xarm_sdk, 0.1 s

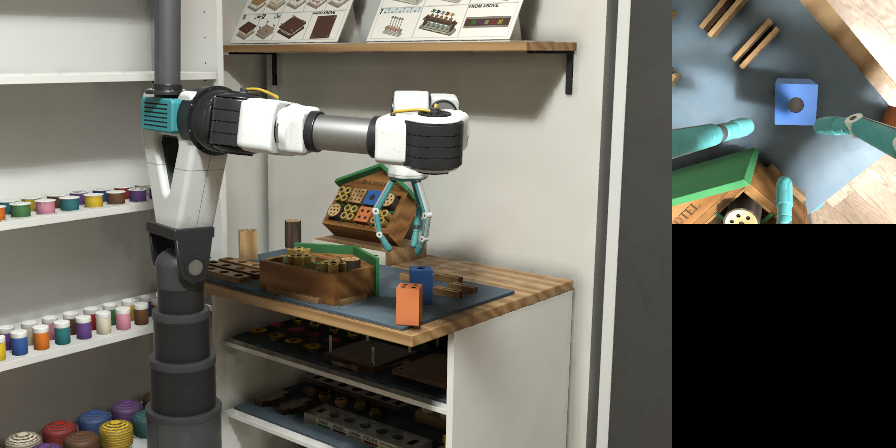R 411 -257 969, -1 0 -100, -90 -43 0, 62, tips 0 -38 199, 33 19 200, -32 19 200. Base. Camera -900 -1743 1370, 59 79 -18, 80 -60 0
arm.set_servo_cartesian([410.6, -256.5, 969.4, 179.8, 0.4, -64.4])
arm.set_gripper_position(302)
arm.move_thumb(0.0, -37.5, 199.2)
arm.move_index(32.5, 18.7, 199.7)
arm.move_middle(-32.2, 18.9, 199.7)
base.move(0.0, 0.0, 0.0)

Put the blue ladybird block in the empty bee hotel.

arm.set_servo_cartesian([426.7, -283.1, 948.0, 180.1, 0.1, -65.8])
arm.set_gripper_position(304)
arm.move_thumb(0.0, -37.7, 199.2)
arm.move_index(32.9, 18.8, 199.8)
arm.move_middle(-32.5, 19.2, 199.7)
base.move(0.0, 0.1, 0.0)
